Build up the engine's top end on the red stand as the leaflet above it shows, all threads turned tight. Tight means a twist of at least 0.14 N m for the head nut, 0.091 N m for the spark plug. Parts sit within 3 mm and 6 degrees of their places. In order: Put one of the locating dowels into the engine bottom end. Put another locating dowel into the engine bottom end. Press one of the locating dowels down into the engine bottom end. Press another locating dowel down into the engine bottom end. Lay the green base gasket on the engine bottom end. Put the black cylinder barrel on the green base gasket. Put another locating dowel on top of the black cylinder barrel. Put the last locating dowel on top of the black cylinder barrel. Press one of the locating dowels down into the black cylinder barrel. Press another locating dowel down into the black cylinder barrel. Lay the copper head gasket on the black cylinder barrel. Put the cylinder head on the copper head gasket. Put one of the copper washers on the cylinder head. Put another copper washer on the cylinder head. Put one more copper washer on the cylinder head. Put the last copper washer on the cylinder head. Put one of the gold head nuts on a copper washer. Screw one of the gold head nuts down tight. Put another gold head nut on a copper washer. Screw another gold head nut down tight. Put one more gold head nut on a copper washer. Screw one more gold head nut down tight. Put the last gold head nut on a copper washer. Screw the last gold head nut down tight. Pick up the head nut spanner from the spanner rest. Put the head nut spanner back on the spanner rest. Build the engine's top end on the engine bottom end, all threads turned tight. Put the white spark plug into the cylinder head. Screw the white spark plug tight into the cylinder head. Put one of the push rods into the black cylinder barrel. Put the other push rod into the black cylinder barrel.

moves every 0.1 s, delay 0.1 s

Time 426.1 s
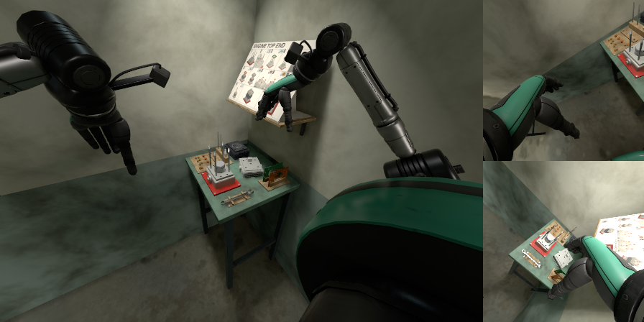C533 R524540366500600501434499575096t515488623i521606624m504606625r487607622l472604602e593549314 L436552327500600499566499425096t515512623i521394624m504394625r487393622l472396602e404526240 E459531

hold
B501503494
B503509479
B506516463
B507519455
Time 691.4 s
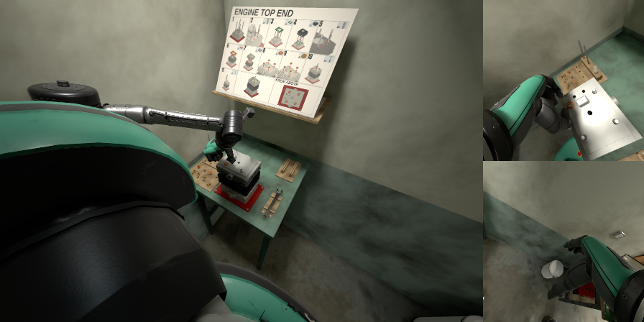C545 R644537223501600500568499573096t515488623i521606624m504606625r487607622l472604602e601550154 L482607357517598505581489443013t517473606i517432608m506457574r490460566l478461559e414540325 E543545

L500498501
hold
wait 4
L498500501500502500500t500501500
L497500503501506501500
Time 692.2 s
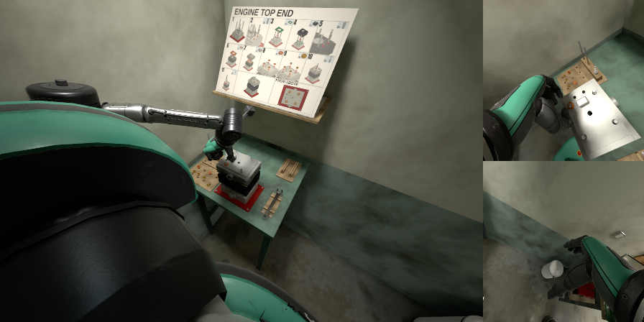C545 R644537223501600500568499573096t515488623i521606624m504606625r487607622l472604602e601550154 L483607357517598505581489443013t517473606i517432608m506457574r490460566l479461559e414539325 E543545

L494500505501510502500
L491501507502514502500
L489502508502516502500
L488503507502516502500
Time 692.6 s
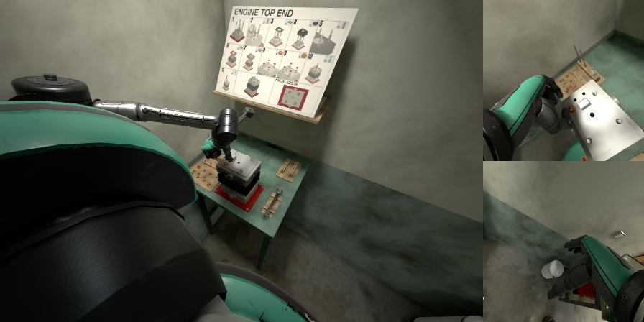C545 R644537223501600500568499573096t515488623i521606624m504606625r487607622l472604602e601550154 L480607359516599504574491433014t517474606i517432608m506457574r490460566l479461559e411536323 E543545

L488505506502516502500
L487506506502516502500
L487507505502516502500
L486508505502517501500
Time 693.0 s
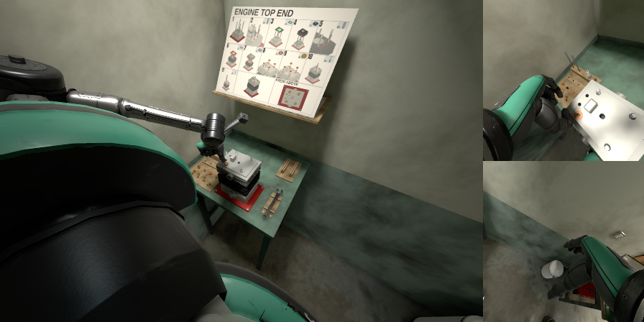C545 R644537223501600500568499573096t515488623i521606624m504606625r487607622l472604602e601550154 L475609362514599503556495417014t517474606i517432608m506457574r490460566l479461559e407527319 E543545

L485509504502517501500
L484510504502517501500
L484511503502516501500
L483512503503516501500
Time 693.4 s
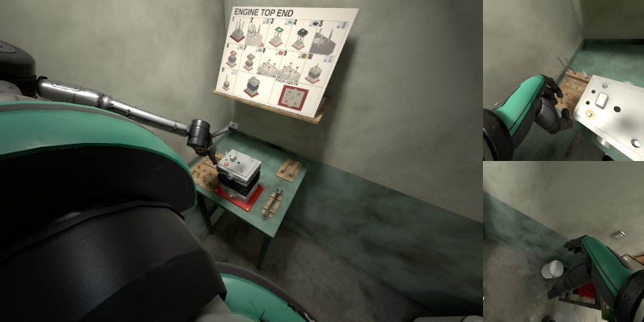C545 R644537223501600500568499573096t515488623i521606624m504606625r487607622l472604602e601550154 L469613363512599503535498406014t517474606i517432608m506457574r490460566l479461560e404518314 E543545

L484512503503516502500
L486512504502517502500
L488512506502517502500
L488512506502516501500
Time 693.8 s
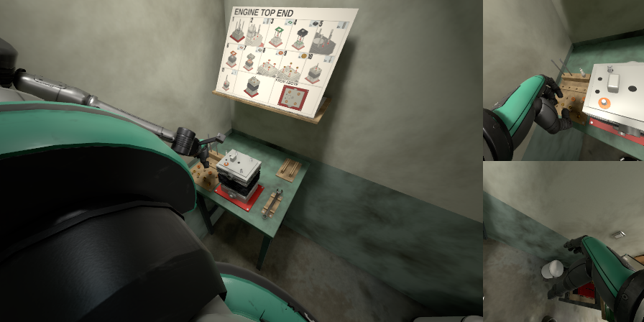C545 R644537223501600500568499573096t515488623i521606624m504606625r487607622l472604602e601550154 L463618365511599503512502401014t517474606i517432608m506457574r490460566l479461560e404513311 E543545

L490513507502516501500
L492512508501516502500
L494512509501516502500
L495512510502516502500
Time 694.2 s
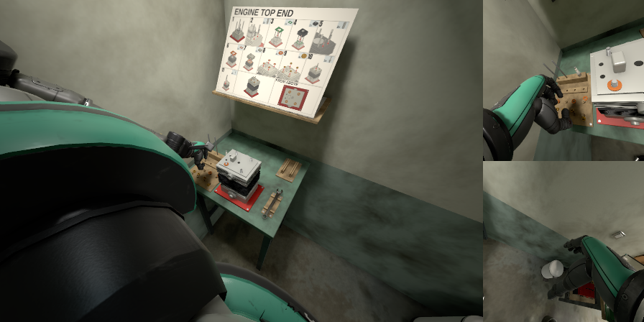C545 R644537223501600500568499573096t515488623i521606624m504606625r487607622l472604602e601550154 L459623368509600503488504401014t517474606i517432608m506457574r490460566l479461560e404513311 E543545

L496513511502517502500
L498514513501518503500
L499515513501518503500
L499516514501518502500
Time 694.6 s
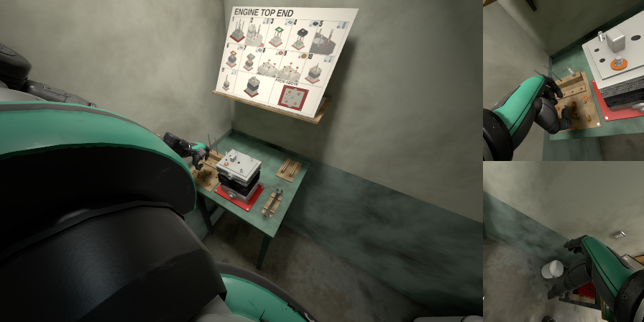C545 R644537223501600500568499573096t515488623i521606624m504606625r487607622l472604602e601550154 L457629372507600502465504407014t517474606i517432608m506457574r490460566l479461560e404517313 E543545

L500517514501518502500
L500518514501517502500
L500519513500517503500
L501521514500516503500
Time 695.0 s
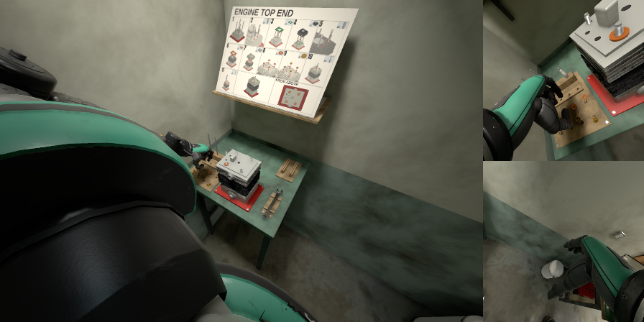C545 R644537223501600500568499573096t515488623i521606624m504606625r487607622l472604602e601550154 L457636378504600502442504419014t517474606i517432608m506457574r490460566l479461560e405524316 E543545

L501523513500516502500
L502524513500515502500
L501526510499512502500
L500527506499508501500
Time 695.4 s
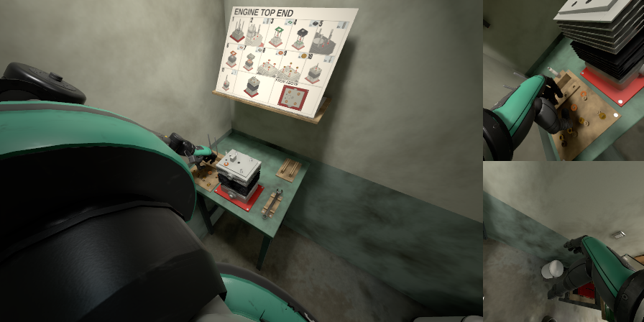C545 R644537223501600500568499573096t515488623i521606624m504606625r487607622l472604602e601550154 L457645383501600501425501434014t517474606i517432608m506457574r490460566l479461560e409534321 E543545

L500521504500504500500
L500515501
hold
L501502500
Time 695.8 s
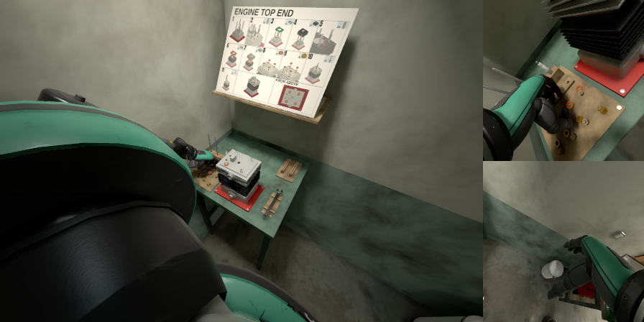C545 R644537223501600500568499573096t515488623i521606624m504606625r487607622l472604602e601550154 L457655385500600500420500440014t517474606i517432608m506457574r490460566l479461560e411544322 E543545

hold
hold
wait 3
L500501500
L500503500
